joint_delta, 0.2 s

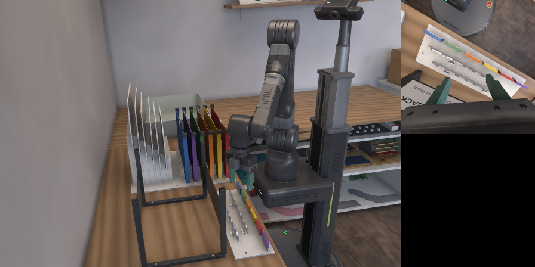R joints -53 17 112 0 51 19, 306 219 130, 0 0 -100, -56 83 0, 70. Torso joints 378. Base. Camera 592 1194 766, -14 -91 -40, -98 17 -5

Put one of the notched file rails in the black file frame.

R522509523499469303460 B500500500
